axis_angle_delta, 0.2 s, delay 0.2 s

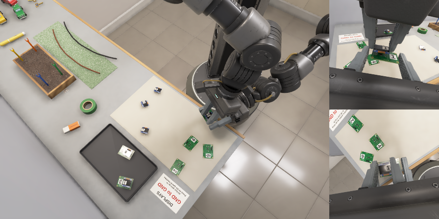R 567 -300 936, 18 -31 -93, -94 -33 -7, 26. L 559 -296 909, 34 -92 -21, -94 -32 -12, 63. Camera 845 -427 1556, -45 -1 -89, 5 100 -4

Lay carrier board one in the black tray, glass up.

right position: -0.1 -2.4 2.4; rotation: -0.50 -0.03 0.87 1.8; gripper: 0.0
left position: -0.1 0.3 0.0; rotation: 0.92 0.36 0.16 0.2
